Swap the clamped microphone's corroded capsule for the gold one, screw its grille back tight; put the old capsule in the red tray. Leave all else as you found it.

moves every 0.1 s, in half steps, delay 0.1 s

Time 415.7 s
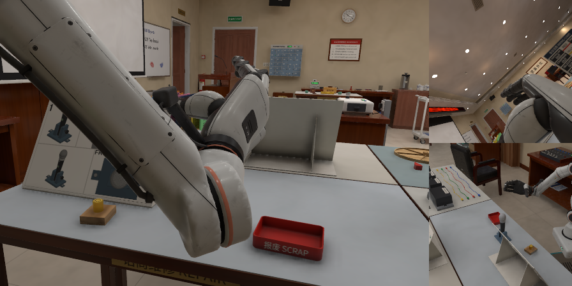C513 R494506395453484587583458537136t521485675i530648677m506649678r482650673l460647646e423465326

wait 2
Ri501500500m501500500r500485502l500497502
Ri503500500m502500500r501441491l502469509
Rm503500500r502416458l509424494
Ri503501500r503429424l510413455
Rr501467433l506445432
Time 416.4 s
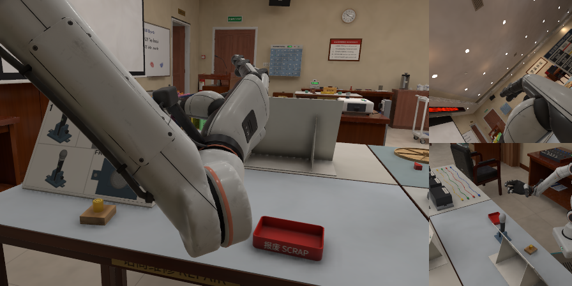C513 R494506395453484587583458537136t521485675i533648677m508649678r484574647l466589650e423465326

Rr501494465l502484451
Rl501501481
Ri500499500r501500497l501502493
R494500505498494503500t500506502i500494501m500494500r501500498
R484500515497484508500t500511502i500489501m500488500
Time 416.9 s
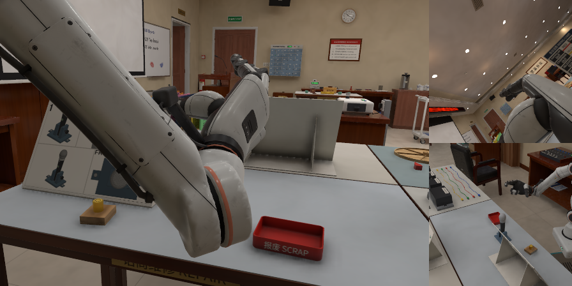C513 R494506395452484586583459538136t521484675i534645678m509649678r486557594l470555587e423465326

R471498528491470516500t500511501i500493499m500488500
R460500540483456522500t500511500i500496498m500488500
R452500544477448528500t500509499i500494498m500488500
R449500544470446530500t500511500i500489500m500488500
R448500543464448531500t500512500i500488500m500488500
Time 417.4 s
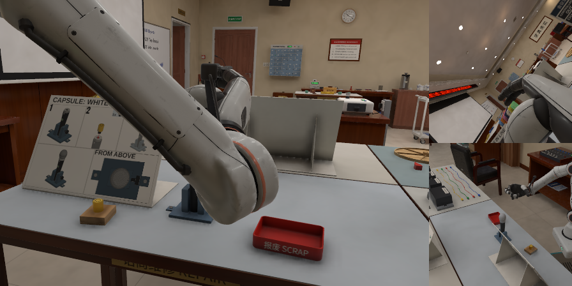C513 R483506404427483566569482570107t522502677i533631678m509629678r486557594l470556585e425465328

R450502540461452528500t500512500i500487500m500488500
R451502536455454526500t500511500i500488500m500488500
R455502534449458524500t500510500i500489500m500495500
R457502530446462522500t500508500i500495500m500495500
R458502529440464520500t500503500i500497500m500496500
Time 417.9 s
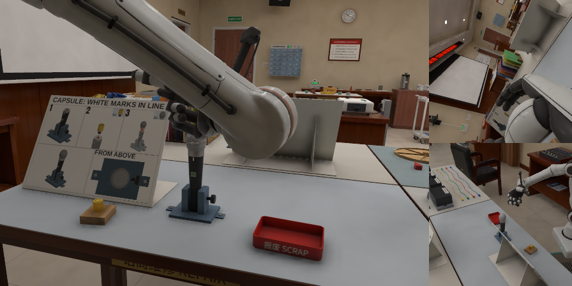C513 R468507413409481537530530590073t522519677i533612678m509614678r486557594l470556585e428466331

R464502525439470514500t500502500
R469502524436474512500t500503500i500496500r500500499l500500499
R473502522432480507500t500514498i500492499m500494498r500501496l500500497
R477502520432484501500t500503500i500498500m500499500r500501500l500499500
R483500520432490497500t500497500i500503500m500501500r500500502
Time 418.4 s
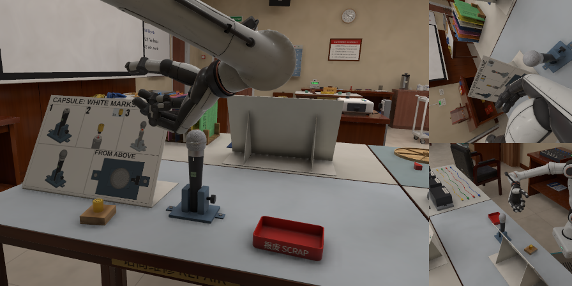C513 R459508419404486524504580560056t522529676i533606678m509607677r486557591l470556583e428467335

R490500517432496494500
R496500515431500488500
R504500515430504483500
R511500516434510478500
R516500515439514474500
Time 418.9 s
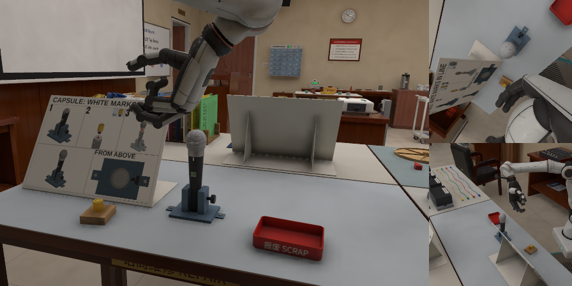C513 R458510423404508526510599505066t522523676i533610678m509610678r486557594l469555585e430468341

R524500515443518469500
R531502516446524465500
R538502516453528460500
R542504517457530458500
R545504516464532455500
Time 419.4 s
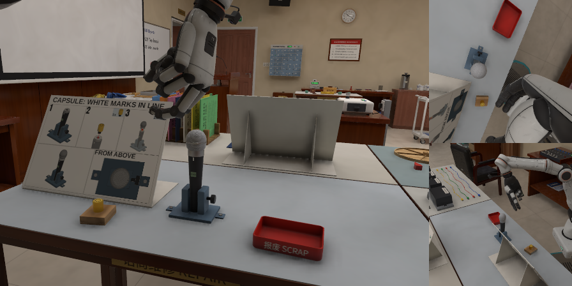C513 R468513428423556530534577446066t522523676i533610678m509610678r486557594l469555585e432471350

R545506516471534456500
R544506518476534455500
R541508516483532460500
R536506515489530462500
R535508514492530461500
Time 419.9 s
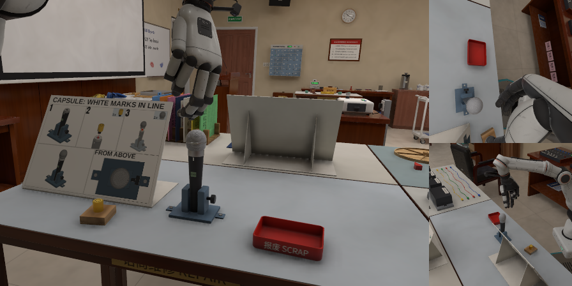C513 R482517433461587531537546419066t522523676i533610678m509610678r486557594l469555585e431473357

R528508513495526466500
R521506508498520473500
R514502505500512483500
R504500501500506493500
hold
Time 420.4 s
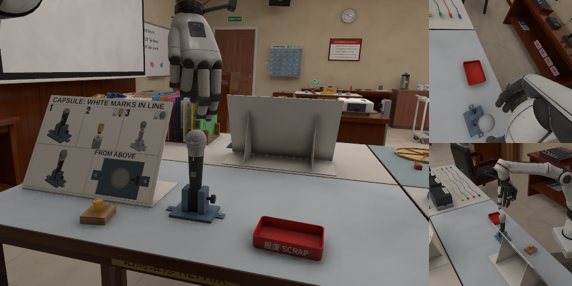C513 R489520436488594532531534411066t522523676i533610678m509610678r486557594l469555585e428472358

hold
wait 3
R499496494
hold
hold
hold
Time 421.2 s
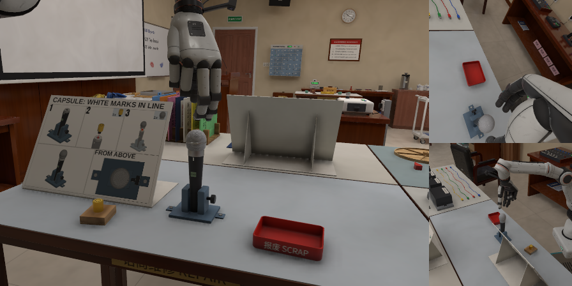C513 R489519435489594533530534411066t522523676i533610678m509610678r486557594l469555585e428472358

R498516499t500504500i500497500m500497500
R496532499i500498500m500499500r500500499l501501500
R494546501t501516498i500493499m500493499r500501497l501501498
R494552501t500502500i500497500m500498500r499500500l500501500
R494556501t500511499i500494500m500494499r500500499l500500499
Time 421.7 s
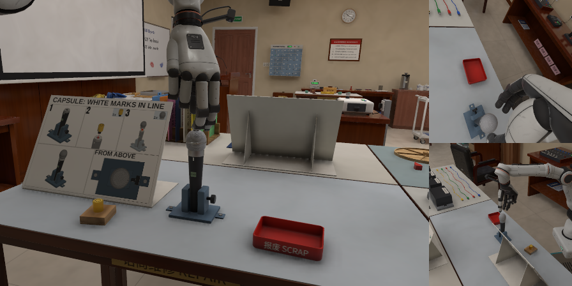C513 R489527436489594532530534411052t522532676i533605677m509605677r486557592l470556583e427472357

R494554498t499494501i500501501m500501501r500500502l500500501
R494544498r500500501
R496534499
R498516499
R500506497
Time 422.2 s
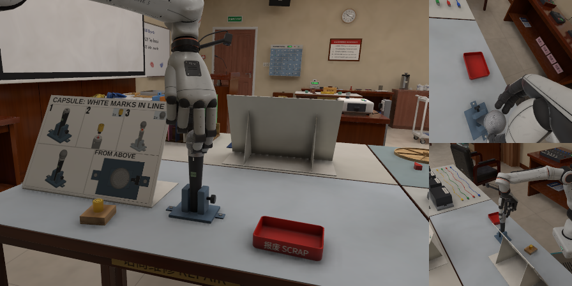C513 R487540437489594533530534411056t521528676i533605678m509605678r486557594l470556584e426471356

R500498497
hold
Ri500496500m500497500
R500498497500498500500i500494500m500495500
R501498496m500495500
R502498497500498500500i500494500m500495500
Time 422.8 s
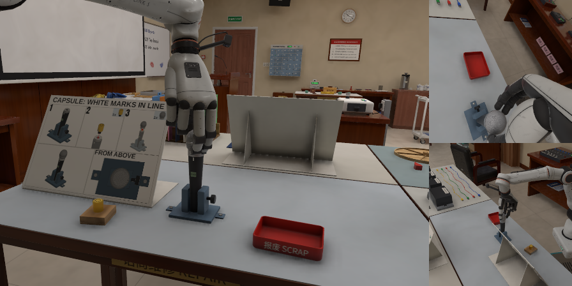C513 R487540437489594532531534411053t521527677i533601678m509602678r486557594l470556584e426471356

R501498498500498500500i500494500m500495500
R500498497500498500500i500494500m500495500
R500498497500498500500i500499500m500495500
R500498497500496500500m500495500
Rm500495500
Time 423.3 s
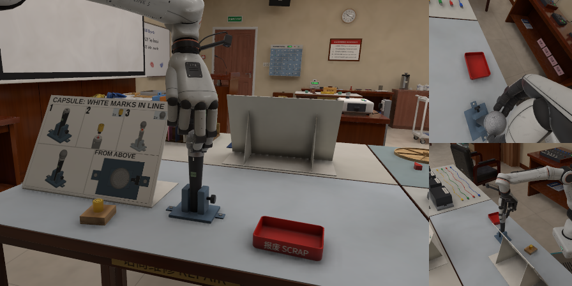C513 R488540436488594532532534412048t521526677i534597679m509594678r486557594l470556584e426471356

R498498499500496500500t500508499i500494499m500497499
R500498500500490500500t501523496i499487497m500491496r500500496l501500497
R502498501500474500500t503537491i498481495m500485493
R504498501500454500500t503540489i497479494m500482492r500500496l501501496
R506498502501432498500t501540489i497478494m500480492r500500496l501501496
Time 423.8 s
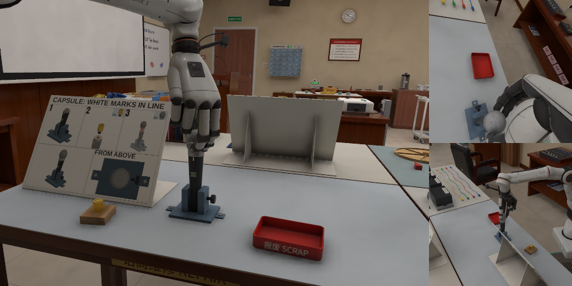C513 R488540436483594529545534417044t524529676i534595678m508593678r486557590l470556582e425471355

R508500503503416500500t499539489r500500496
R505500506502408501500i497477493r500501496l500501497
R502500507501408498500m499480491r500501496l500501497
R498500509501408498500
R497500508503408500500i496478493r500501496l500501497
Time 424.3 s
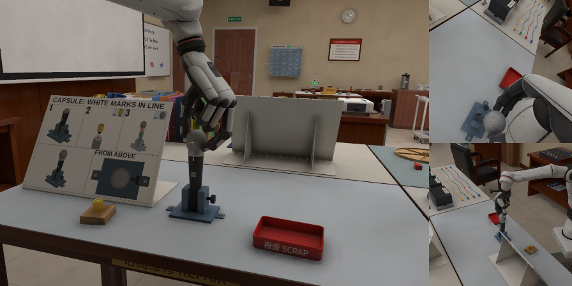C513 R489540437467594508591534475043t522530676i535595679m509594679r486558585l470558576e423468349

R492502507503410500500
R491502506502410501500t502538489m499479491r499501497l500501497
R488502503502414501500
R486502502503414502500r499502498
R486502499502414504500
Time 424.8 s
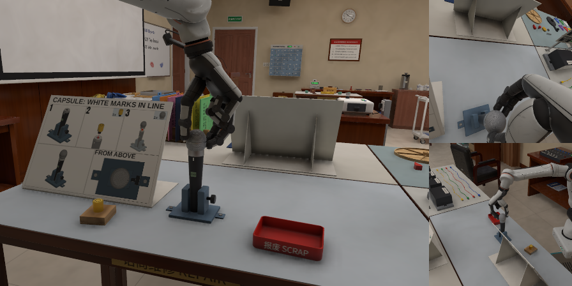C513 R490539439473594480579534551043t522532676i534596679m509595679r486559580l469559573e422467347

R486502499501412506500
R484504498501412506500t502535490i497475493m499476490r500502499
R484504495499414504500
R483504492499414504500
R484504491498414506500
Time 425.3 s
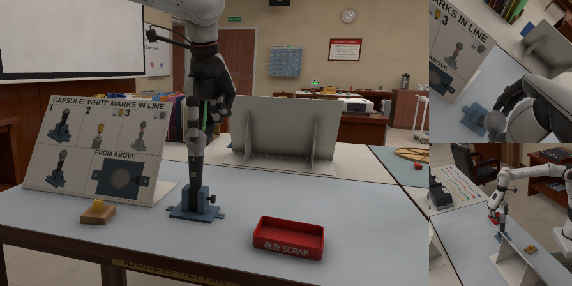C513 R489539440497594467516533593042t520532676i535596679m508595679r486561579l469559572e425468348

R487504488495414506500
R488504486495414504500t507535490i496477493
R489504484495414504500
R489504484495410504500
R490502483492412504500
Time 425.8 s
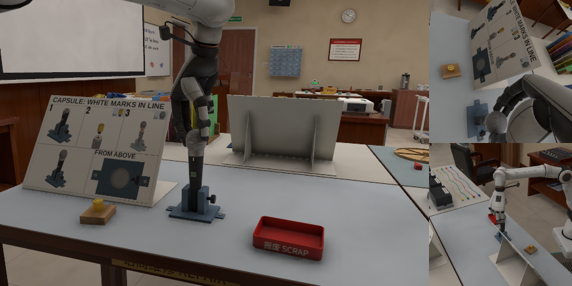C513 R487539440523594476442533575042t518532676i534595679m507595679r486561579l469559572e430471353

R493502482493412502500
R496502482493420502500t509536490
R499502484492438501500
R500502487493460500500
R500502490494482501500t510537490
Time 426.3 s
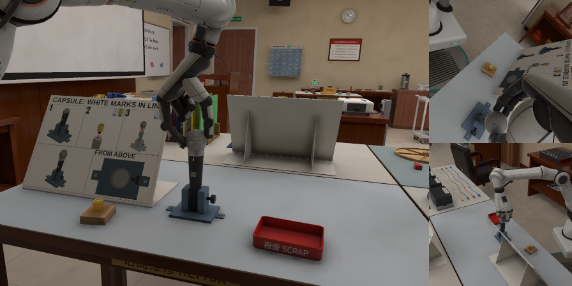C513 R486539439534594496407534517042t518531676i534594679m507595679r486561579l469559572e433474359

hold
hold
R502502494496504499500t508531492i498483494m501482492
R504502495t503512498i499493498m500493497
R504502495498506499500t500499500i500501500m500501500
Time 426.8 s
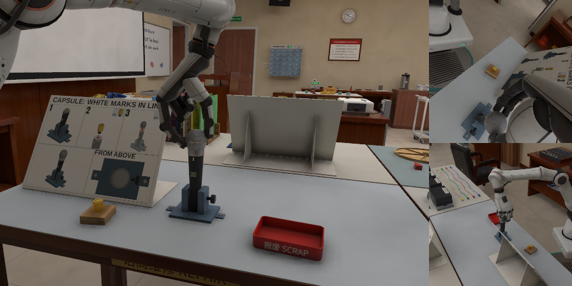C513 R486539439534594497407534513042t518531676i534594679m507594679r486561579l469559572e434475360

R503502492498508499500i499501500m499501500
R504502495498510499500t500498500i499502500m500502500
R504500498498514499500t500498500i500502500m500502500
R503500500500532500500t501496500i500505500m500506500r500499501l500499501
R503500500500550500500t502494500i500511499m501511499r500498506l501498505
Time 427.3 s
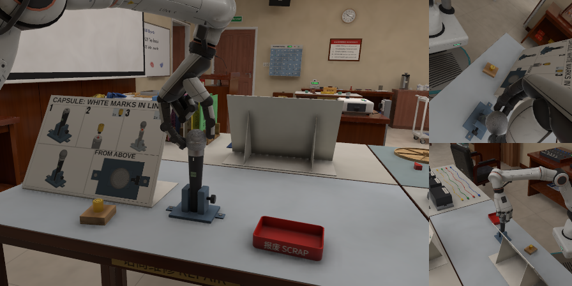C513 R487540439533594492409534522049t518528676i534598679m507598679r486561579l469559572e434475361

R503498502501568498500t503498500m502511499r500498505l500498504
R504498505501582498500t502501500i500505499m502505499r500498509l501498508
R505496504503586500500t502503500i500499500m501499500r500500506l500499505
R506498502503588500500r500500505l501500504
R507496500502588497500r500500503l501500502
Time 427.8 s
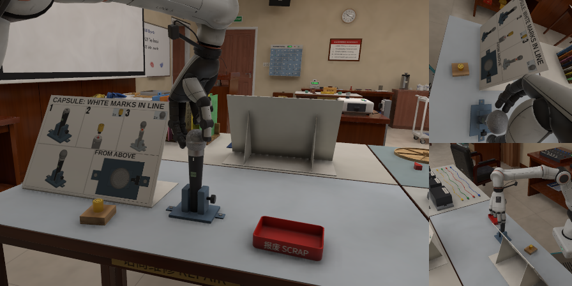C513 R488540439520594471445535576059t521526676i534607678m509607678r486559589l469556581e433473357

R507498500502588497500m500499500l501500502
R507496498504588498500r500499502l500500502
R507496498502586497500r500499502l500500502
R506498495502586497500
R506498495502586497500l501499501
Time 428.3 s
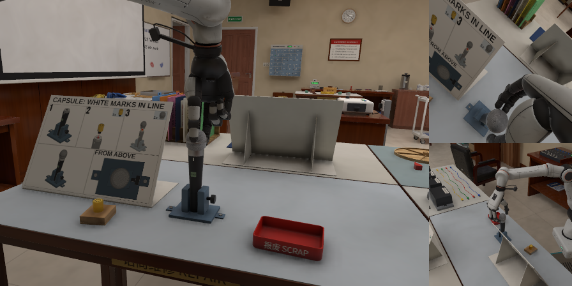C513 R488540439492594465518535592058t521527676i534606678m509606678r486558593l469556584e428470350

R506496492502588497500
R506496492501590496500
R504498491500588497500
R502498491500592497500
R500498490500592497500
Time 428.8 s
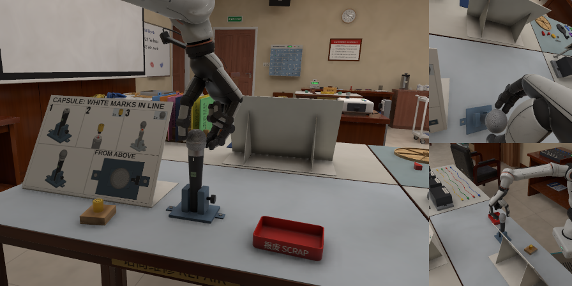C513 R489540438470594483581535548058t521527676i534606678m509606678r486557593l470555584e423467346

R500498490500592497500
R500498490498592499500
R498498489497592500500
R496498489497592500500
R493500490497590500500
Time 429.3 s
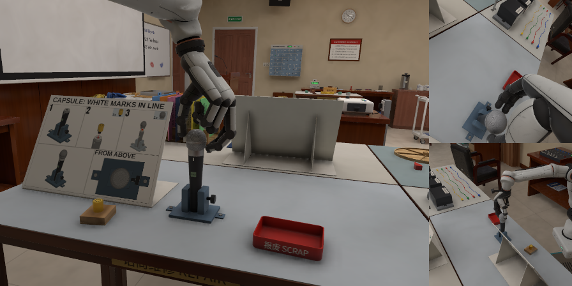C513 R489540437468594513588535468058t521527676i534606678m509606678r486557593l470555584e422468348

R492500491497592500500
R490500493497592500500
R491500496499592502500
R491500496499594502500
R490500497499594502500
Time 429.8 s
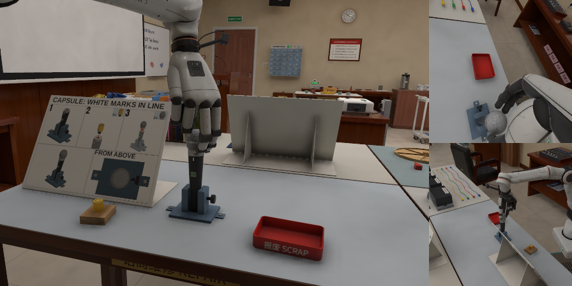C513 R488539437489594533532535412058t521527676i534606678m509606678r486557593l470555584e425470355

R488500499499590502500
R488500499500584503500
R491500498500568503500
R494500498500548503500
hold
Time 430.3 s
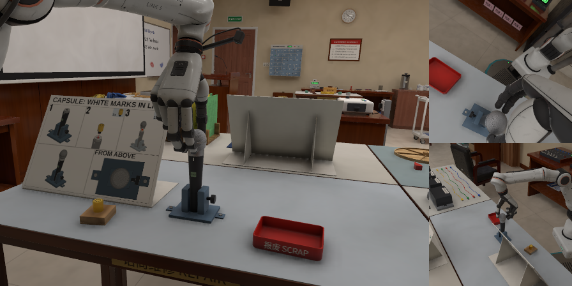C513 R487540437514594531464534413058t521527676i534606678m509606678r486557593l470555584e430474361

R500498497500504500500
R500498497500500500500
hold
hold
R500500497t500502500i500498500m500498500
R500500497500498500500t500504500i500496500m500495500
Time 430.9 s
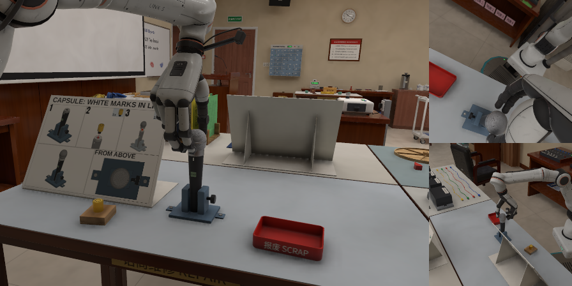C513 R487540437515594531459534415058t521527676i534606678m509606678r486557593l470555584e431475362

Rt500504500i500496500
R498498499500498500500t500499500i500496500m500495500
R498500499500496500500i500496500m500495500
Ri500496500m500495500
R500498497500494500500i500496500m500495500
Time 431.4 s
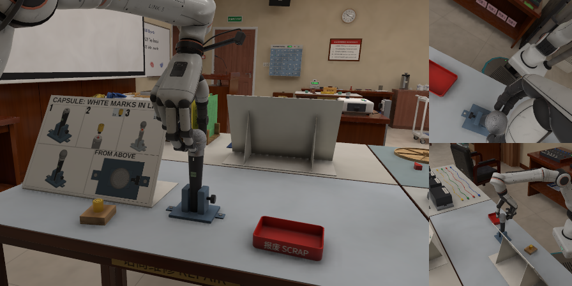C513 R487540437514594531462534414051t521527677i534599678m509598678r486557593l470555584e430475362

R501498496500490500500i500496500m500501500
R502498497500474500500t500505500i500499500m500498499
R505498496500454500500t501515498i499495499m500494498r500500497l500501497
R508498496500432500500t501523496i499491498m500489497r500500496l501500496
R510498497500416500500t502525495i498488497m499488496r500500496l501501496
